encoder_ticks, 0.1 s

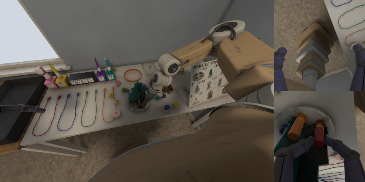R joints 96 47 -120 124 -49 -20 22, 349 -231 84, 21 22 -95, -73 69 0, 16, tips 0 -16 146, 0 16 147. L joints 141 33 -113 124 -71 37 -41, 309 229 321, 0 0 -100, 76 -65 0, 126, tips 0 75 146, 0 -74 147. Torso joints 525. Base. Head -29 52. Camera 85 -37 608, 54 -30 -79, -48 -88 0
3135,2579,680,3454,1494,1826,2301,16,0,-16,146,0,16,147,3649,2418,757,3463,1244,2466,1584,126,0,75,146,0,-74,147,525,0,0,2048,1723,2635

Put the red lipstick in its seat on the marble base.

3134,2579,680,3453,1495,1825,2301,24,0,-21,146,0,21,147,3649,2418,757,3463,1244,2466,1584,126,0,75,146,0,-74,147,525,0,0,2048,1723,2635
